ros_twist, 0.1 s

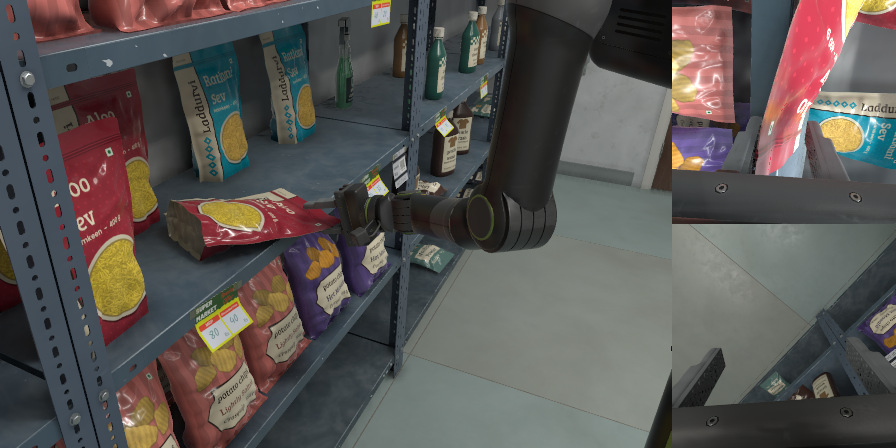R 641 -235 1099, 0 0 -100, 0 100 0, 110. L 481 414 890, 68 68 -27, 19 19 96, 39. Camera -495 682 1398, 85 -27 -46, -30 -95 1

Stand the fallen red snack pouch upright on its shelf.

right_twist: {linear: {x: 0.000, y: 0.000, z: 0.000}, angular: {x: 0.00, y: 0.00, z: 0.00}}
right_gripper: {position: 0.110}
left_twist: {linear: {x: 0.005, y: 0.000, z: 0.004}, angular: {x: 0.00, y: 0.00, z: 0.00}}
left_gripper: {position: 0.014}
